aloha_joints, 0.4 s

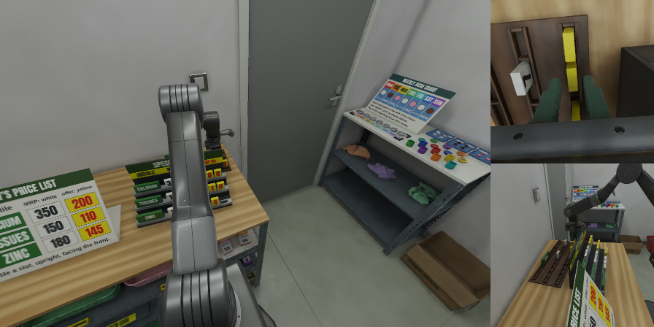R joints 13 61 56 0 62 -96, 678 -214 81, 0 0 -100, -99 12 0, 26. Torso joints 540. Base. Camera -90 -35 733, 68 -31 -66, -41 -91 0
[0.233, 1.066, 0.983, -0.001, 1.089, -1.682, 0.23, 0.540, 0.000, 0.000, 0.000]

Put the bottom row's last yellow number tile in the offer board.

[0.234, 1.098, 0.986, -0.001, 1.055, -1.682, 0.23, 0.540, 0.000, 0.000, 0.000]
